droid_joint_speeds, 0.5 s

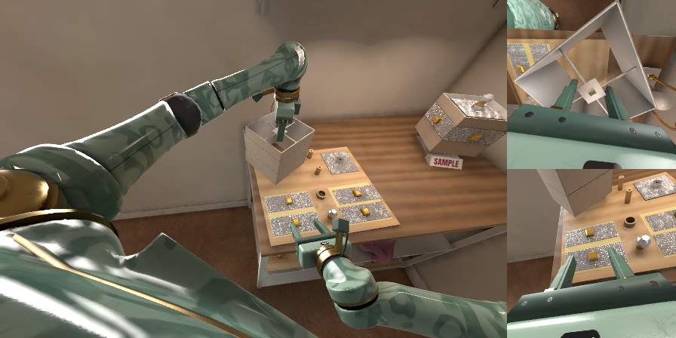R joints 64 29 -109 127 13 -77 -75, 370 15 77, 63 52 -57, 64 -77 0, 60. L joints 77 24 -59 69 112 -132 -159, 582 202 181, -1 2 -100, 90 44 0, 50. Torso joints 359. Base. Camera 125 38 571, 55 32 -77, 50 -87 0

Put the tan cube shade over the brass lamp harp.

[-0.08, -0.14, -0.02, -0.31, -0.13, 0.16, 0.03, 0.56, -0.01, 0.00, 0.01, 0.01, 0.00, 0.00, -0.01, 0.64, 0.000, 0.000, 0.000, 0.000]
